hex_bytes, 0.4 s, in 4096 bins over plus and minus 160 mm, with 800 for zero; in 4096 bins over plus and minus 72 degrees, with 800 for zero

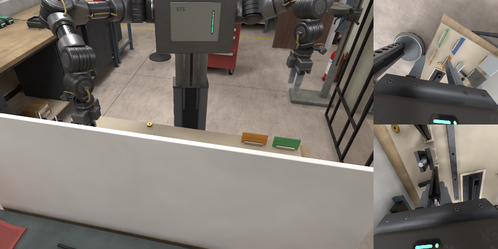R -339 650 773, 0 100 0, 20 0 98, 20. L 431 539 955, 0 100 0, 4 0 -100, 50. Base. Camera 1722, 1 62 79, 100 -1 0

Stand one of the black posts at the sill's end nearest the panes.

7EF808630800800800FFF8008008008008008008AF800800800
